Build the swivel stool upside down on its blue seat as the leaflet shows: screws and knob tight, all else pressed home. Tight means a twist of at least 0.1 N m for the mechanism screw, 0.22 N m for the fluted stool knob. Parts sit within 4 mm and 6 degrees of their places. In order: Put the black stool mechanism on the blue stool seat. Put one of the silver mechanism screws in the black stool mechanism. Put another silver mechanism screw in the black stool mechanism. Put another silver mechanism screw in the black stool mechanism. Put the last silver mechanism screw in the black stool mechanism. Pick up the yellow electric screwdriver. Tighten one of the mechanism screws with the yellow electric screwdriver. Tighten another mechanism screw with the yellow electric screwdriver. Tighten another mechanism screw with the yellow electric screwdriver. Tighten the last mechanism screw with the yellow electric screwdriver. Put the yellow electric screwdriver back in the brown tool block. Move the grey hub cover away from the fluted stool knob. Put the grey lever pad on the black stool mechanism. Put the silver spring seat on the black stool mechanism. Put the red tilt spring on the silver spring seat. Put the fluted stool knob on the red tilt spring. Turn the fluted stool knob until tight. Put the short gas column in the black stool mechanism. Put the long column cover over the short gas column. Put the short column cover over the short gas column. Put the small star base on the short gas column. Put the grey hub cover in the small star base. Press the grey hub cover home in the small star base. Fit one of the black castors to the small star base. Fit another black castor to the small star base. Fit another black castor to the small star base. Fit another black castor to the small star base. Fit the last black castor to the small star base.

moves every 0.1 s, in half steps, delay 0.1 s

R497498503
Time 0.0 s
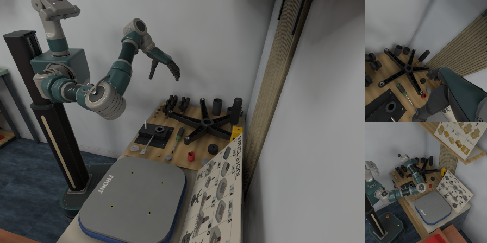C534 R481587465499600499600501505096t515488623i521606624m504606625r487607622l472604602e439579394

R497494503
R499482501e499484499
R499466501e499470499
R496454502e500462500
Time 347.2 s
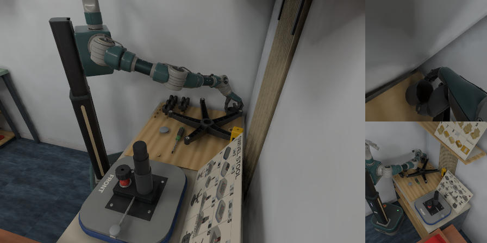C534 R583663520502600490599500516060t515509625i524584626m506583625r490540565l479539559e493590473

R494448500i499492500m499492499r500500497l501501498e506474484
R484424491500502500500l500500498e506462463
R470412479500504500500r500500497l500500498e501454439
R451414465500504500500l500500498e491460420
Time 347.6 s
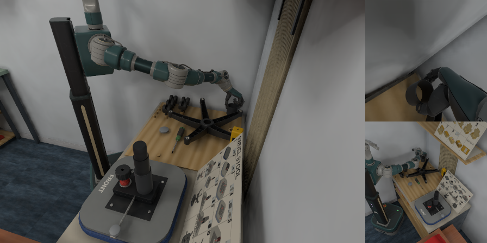C534 R582653519502599490599500515059t515510625i524584626m506583626r490540561l479540555e494585468

R438424453499506501500t501515499r500501497l500501498e482468415
R433434443499506501500e475470414
R433442437500506503500
R434450430501506501500i500492499r500501498l500501498
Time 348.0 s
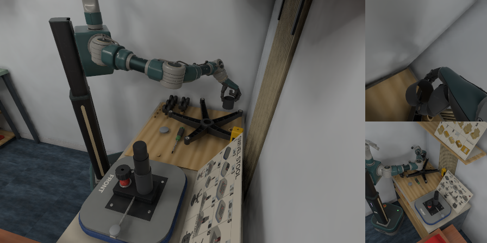C534 R571637509502599490599499511059t515509625i523584626m506583626r490541558l479540553e490577449

R433456424500506500500
R435462420499506501500
R436464419500506503500t500515499r499501499
R437464417500508503500
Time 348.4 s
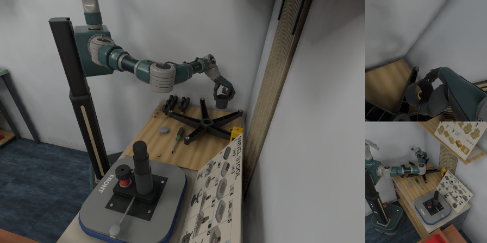C534 R557628494502599490600499507059t515509625i524584625m506583626r490542556l478541551e480573431

R437464417499508501500
R436464419499506501500
R436464419500506503500
R436464419501506501500
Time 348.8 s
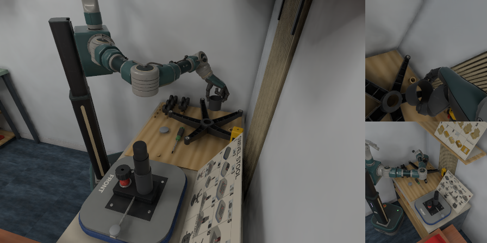C534 R544620476501599490600500502059t515509625i524584625m506583626r490542556l478542551e466569416

R439464418500506500500
R439464418499506501500
R437464420499506501500
R437464420500506500500e404492460
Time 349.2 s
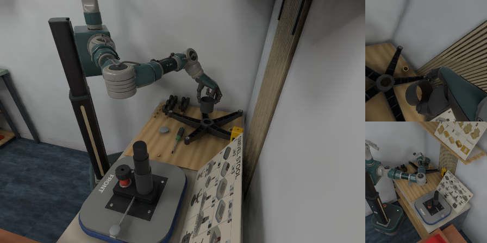C534 R531613458500600490600500497059t515509625i524584625m506583626r490542556l478542551e448564404

R436464419500506500500
R436464419500506500500
R437464420499506501500
R439464421499508501500
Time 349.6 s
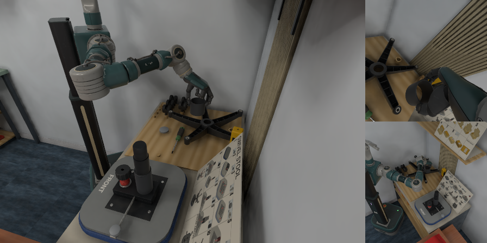C534 R518605441500600490600499493059t515509625i524584625m506583626r490542556l478542551e426563398

R439464418500508500500e409504497
R439464418500506500500t502515499i498492500m501493499r500501500
R439464418501506501500
R437464420500506503500
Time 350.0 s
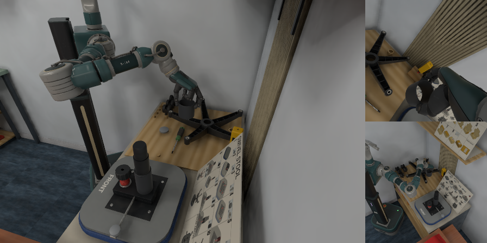C534 R507598426499599490599500488059t515509625i524584625m506583626r490542556l478542551e406563397

R439464421499506501500e428512511
R439464421500506500500
R440464420500506500500
R440464420499506501500
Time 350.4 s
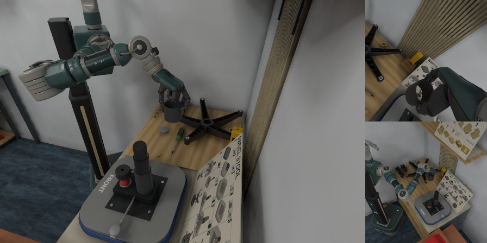C534 R492590406498600491599500483059t516509625i523584626m506583626r490543556l478542551e390565399

R440464420499508501500
R444464418500508500500
R450464415500506500500e481502507
R457464413499506501500e493502502
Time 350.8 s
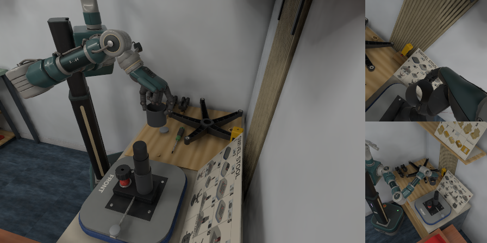C534 R479582388498600491598500478059t516509625i523584626m506583626r490543556l478542551e380565403

R464468417499506501500
R474494436
R482522457500504500500
R490536478
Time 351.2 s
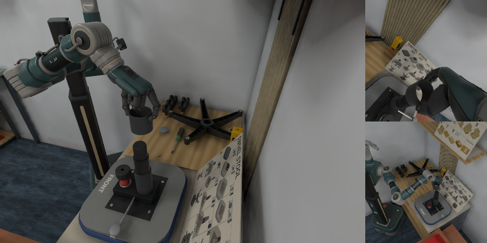C534 R471577371497600491597501475059t516509625i523584626m506583626r490543556l478542551e379565403

R498534493t500515499
R503522503497500500500
hold
hold
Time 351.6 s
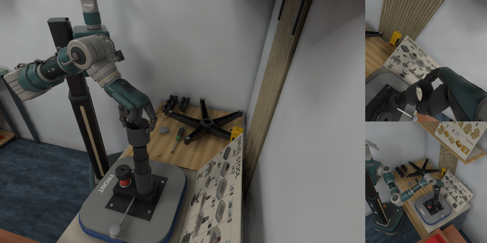C534 R469584367497600491596500474059t515509625i523584626m506583626r490543556l478542551e377568404

hold
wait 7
R503500505
hold
R504500504
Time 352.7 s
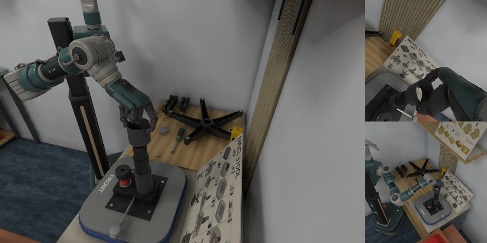C534 R470584368497599490596500474059t515509625i523584626m506583626r490543556l478542551e377568404

hold
hold
R499506501
R494514500503500500500t500512499i500494500m500495499
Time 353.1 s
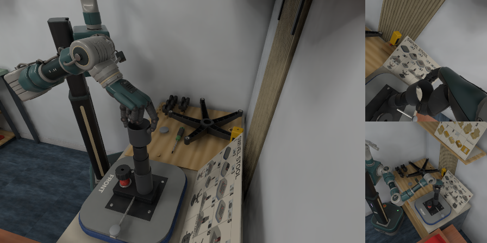C534 R470584368497599490596500474059t515509625i523584626m506583626r490543556l478542551e377568404

R494518500t499510499i500495499m500496499
R496520499503500500500t499508499
R499532501i500496500m500497500
R500546503t501507500r500500501l500500501
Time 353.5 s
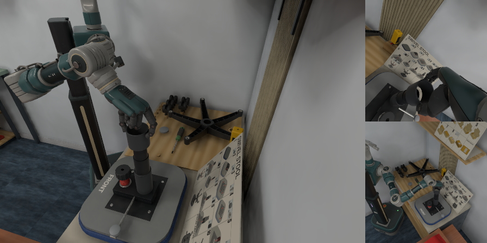C534 R469589367497600492596501474059t514509624i524584625m506583625r490543556l478542551e376569405

R500554503i500497500
R500556500t501506500r500499502
R500556503i499497500m500497499l501499501
R500554503506500500500t501506500l501499501
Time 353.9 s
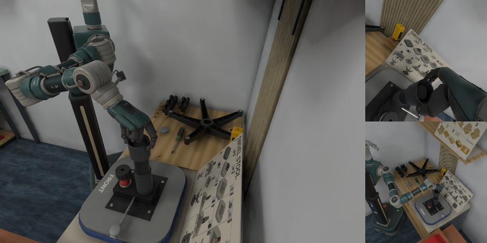C534 R469600367497600493596501474060t515509624i524584625m506583626r490542557l478541552e374574406

R500536500517500496500r500500501
R500518497526500491500m500498500l500500501
R498508496532500491500e521528495
R498508496535500491500
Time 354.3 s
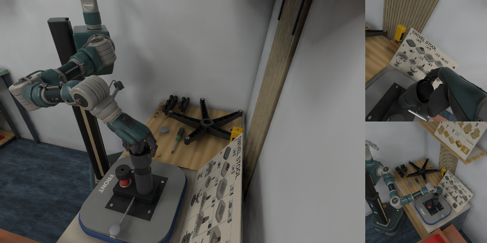C534 R469607367501600507596501474060t515509624i524584625m506583625r490542559l478541553e374578407

R500508497536500489500t501505500r500499501
R500510497536500489500l501500501
R498510496535500491500
R500510497535500491500
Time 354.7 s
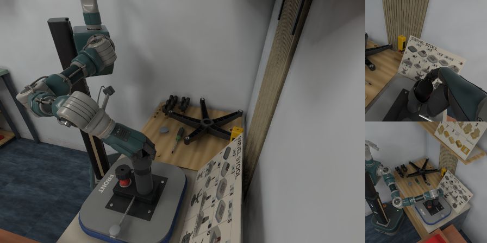C534 R468609366508594533597501474060t515509624i524584625m506583625r490541559l479541554e378584406

R500510497536500492500
R500512497538500491500
R500510497536500489500
R499508499535500491500
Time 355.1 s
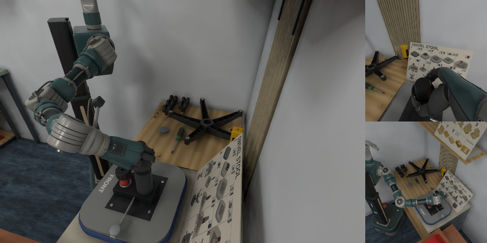C534 R468611366515581557597501474060t515508624i524584625m506583625r490541560l479541554e384588404

R499508499535500491500
R499510499535500491500
R500510500535500491500
R500510500534500492500
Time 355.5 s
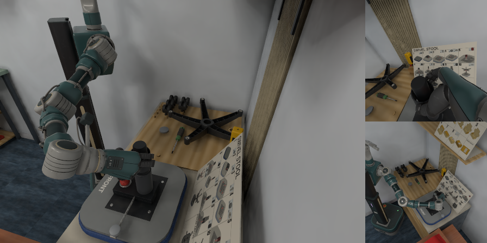C534 R468613365520562576597501474060t515508624i524584625m506583625r490541560l479541554e391591403

R500510500525500493500
R500508503514500496500
R500506506499500501500
R500504506488500505500
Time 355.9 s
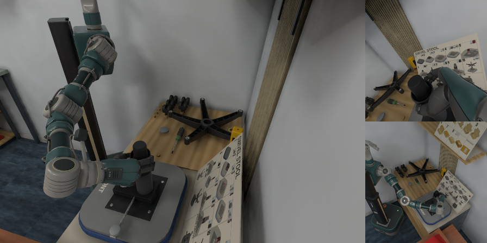C534 R468614365522549584597501474060t515508624i524584625m506583625r490541560l479541554e397594403

R500506506489500503500
R502508504493500502500
R502512504
R502512504
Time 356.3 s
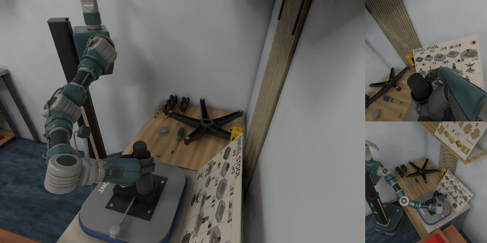C534 R468616365521555581597501474060t515508624i524584625m506584626r490541560l479541554e395594403

R500514503
R500516503
R500526503t499506500
R500536503
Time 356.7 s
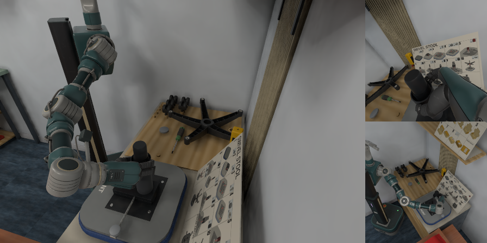C534 R468619365521555581597501474060t516508624i524584625m506584626r490541560l479541554e396595404

R500546503
R502554504
R500556503
R500554503
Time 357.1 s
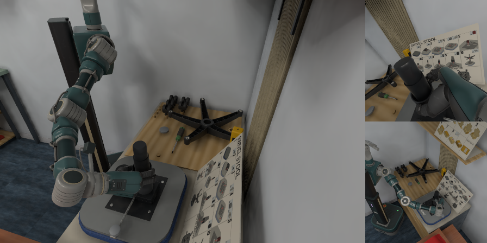C534 R468630365521555581597501474060t515508624i524584625m506584626r490541560l479541554e398599405

R499546504
R499534504
R500520503
R502514504
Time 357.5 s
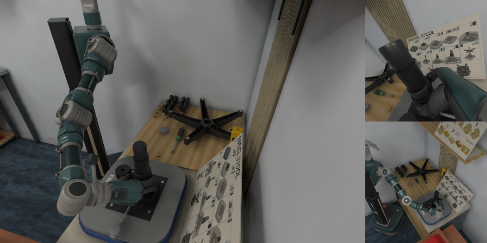C534 R468639365521555581597501474060t515509624i524584625m506584626r490541560l479541554e402601405

R500510506
R499508504
hold
R502500504
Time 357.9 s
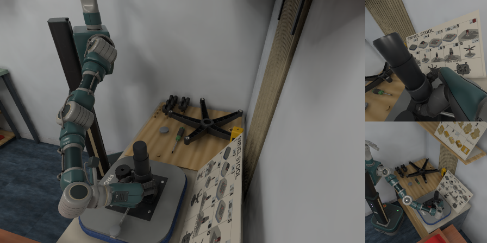C534 R468642365521555581597501474060t515509624i524584626m506584626r490541560l479541554e404602405

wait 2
Rt500504500i500498500
Rt500501500i500499500m500499500
Rt500499500i500501500m500501500
Rt500499500i500502500m500502500
Rt500498500i500502500m500502500
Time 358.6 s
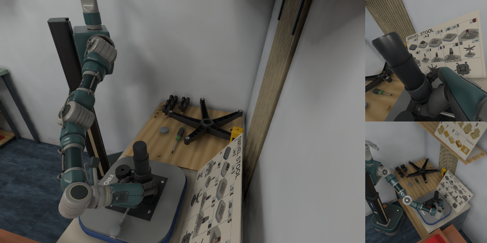C534 R468642365521555581597501474062t515507624i524585626m506584626r490541560l479541554e404602405

Rt500497500i500503500m500503500
Rt500494500i500505500m500507500r500500501l500500501
Rt500492500i500508500m500509500r500499503l500499502
Rt500494500r500499505l500499504
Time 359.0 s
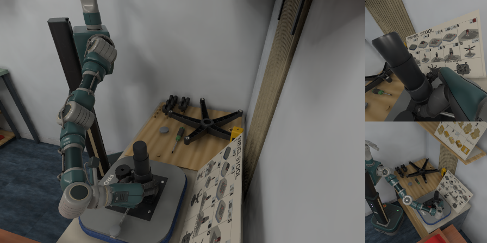C534 R468642365521555581597501474067t515505624i524588626m506587626r490541560l479541554e404602405

hold
R497496503t500495500l501499502
R494488486r500500502l500500501
R490478469t500494499l500500501
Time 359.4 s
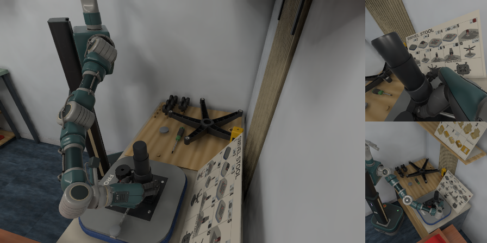C534 R468642365521555581597501474078t515502625i524595626m506595626r490540565l479539558e404602405

R490458467t500494499l500500501
R493440475t500499500
R495430485t500502500
R498438496499500501500
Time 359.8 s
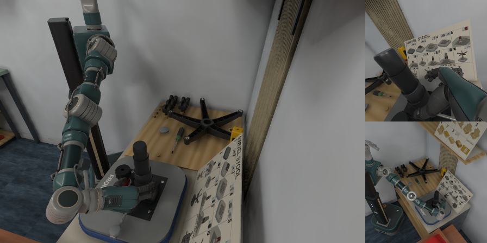C534 R466634357521555581596501474084t515496624i524595626m506595626r490540566l479539559e417590400

R500448506499500501500
R499454513497500500500e438506501
R501454514
R504452514499502501500
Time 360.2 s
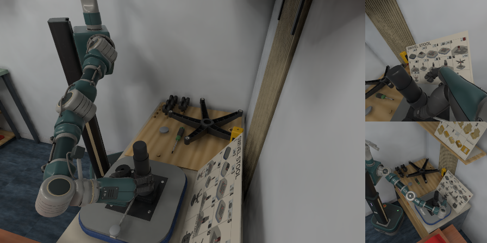C534 R466623355521557580597501474081t515498624i524595626m506595626r490540566l479539559e409588399

R512436519495504503500
R516416533489504503500
R522406547485504505500
R527408557483506507500
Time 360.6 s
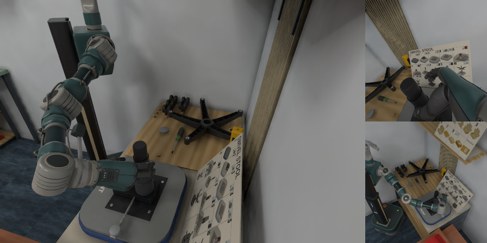C534 R468610359521561577596502472081t515498624i524595626m506595626r490540566l479539559e397586400

R538420569483506507500e455472505
R544436580482506508500
R550460591482506508500
R552480598483504507500
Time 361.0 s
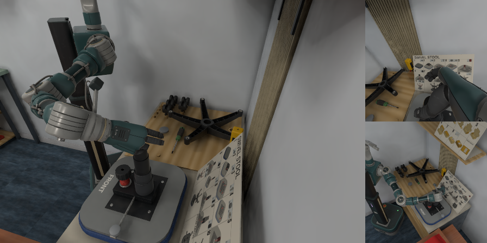C534 R475593372520571567595504468081t515498624i524595626m506595626r490540566l479539559e385580402

R552492600485504505500
R555498600483506507500
R555500600485506508500
R554500602485504508500
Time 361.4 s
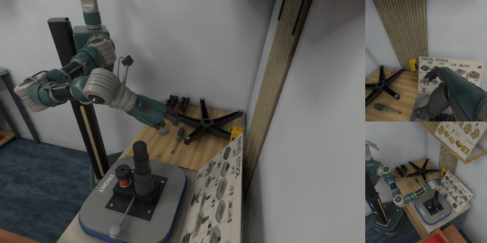C534 R486591392519580556593504463081t515498624i524595626m506595626r490540566l479539559e381576403

R554504599483504507500
R554510599483506507500e537466485
R552518598483506507500e549458484
R551526596483506507500e561450485
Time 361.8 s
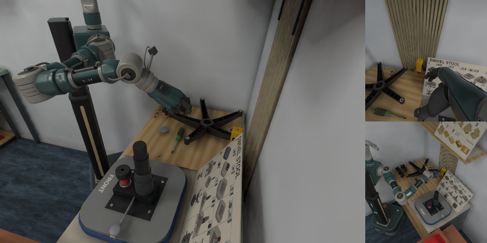C534 R497593412516588546591505460081t515498624i524595626m506595626r490540566l479539559e386567401

R551538593483506507500e573462485
R548546591483506507500
R546554587483506507500
R543562581482506508500
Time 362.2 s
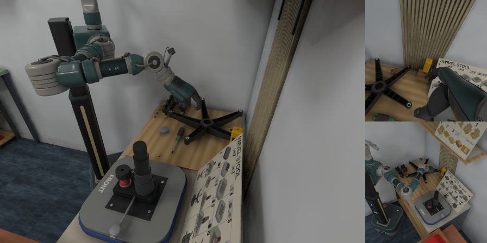C534 R507599429513593535590504456081t515498624i524595626m506595626r490540566l479539559e401559397

R541568577482504508500
R538572574483504507500
R537574573483506507500
R535574572483506507500
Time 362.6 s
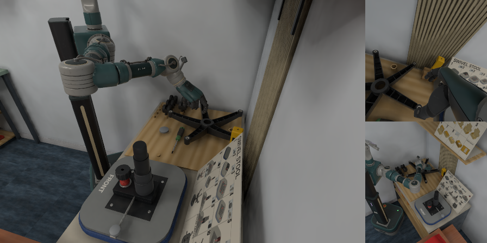C534 R516613445508597523588504453081t515498624i524595626m506595626r490540566l479539559e425560398

R535574572483506507500
R535576572483506507500
R535574572483504507500
R535574569483504507500
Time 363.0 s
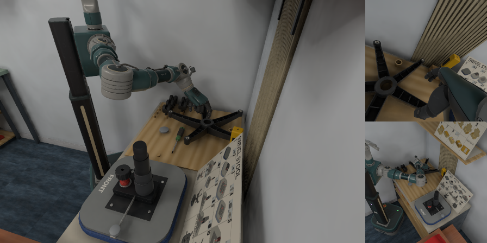C534 R525632462503599509585502448081t515498624i524595626m506595626r490540566l479539559e451567406

R527574554488504505500e577534558
R516574536492502503500e552530547
R507562517e527522527
R499552507499500499500
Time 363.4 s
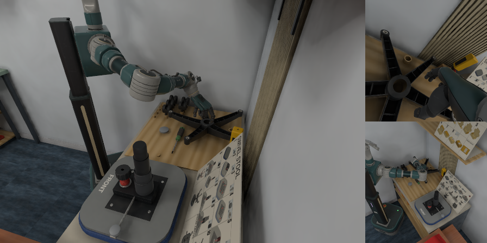C534 R531648473499600500584501446081t515498624i524595626m506595626r490540566l479539559e468575418

R499530501
R496512502
R497500500
hold
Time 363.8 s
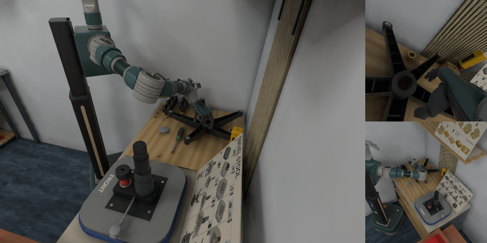C534 R531656473499600499584500446081t515498624i524595626m506595626r490540566l479539559e470578420

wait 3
R497498500
R496496499
hold
hold
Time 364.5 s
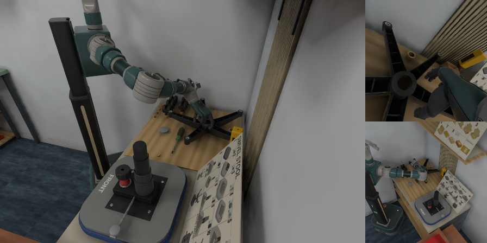C534 R531656473499600499584500446081t515498624i524595626m506595626r490540566l479539559e469577420

hold
R500504503t500505500i500496500m500496500
R502510504t500510500i500491500m500491500
R500520503t500512500i500489500m500489500
R501530501500502500500t500511500i500489500m500489500
